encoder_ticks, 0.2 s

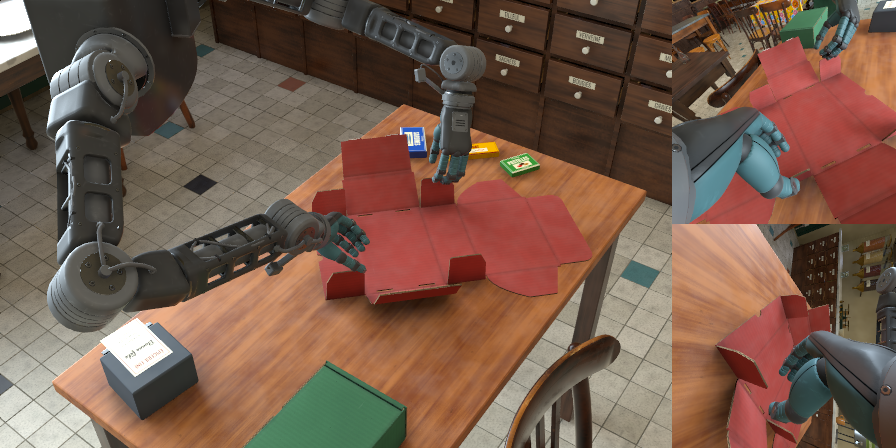R joints 28 68 -64 125 61 -28 -73, 419 -157 905, 67 10 -73, -29 95 -13, 40, tips 15 19 124, 21 74 125, 4 74 125, -12 75 122. L joints 57 32 -66 73 88 -74 -37, 547 131 911, -29 11 -95, -27 94 19, 40, tips 15 -19 125, 21 -74 125, 4 -75 125, -13 -75 122. Torso joints 425. Base. Camera 597 -1230 1914, -15 75 -65, 99 16 -5
2372,2818,1318,3469,2744,1728,1221,40,15,19,124,21,74,125,4,74,125,-12,75,122,2692,2413,1300,2879,3055,1211,1630,40,15,-19,125,21,-74,125,4,-75,125,-13,-75,122,425,0,0,2048

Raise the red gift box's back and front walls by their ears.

2367,2823,1316,3470,2742,1733,1221,40,15,19,124,21,74,125,4,74,125,-12,75,122,2688,2414,1299,2881,3052,1217,1630,40,15,-19,125,21,-74,126,4,-74,125,-13,-75,122,425,0,0,2048
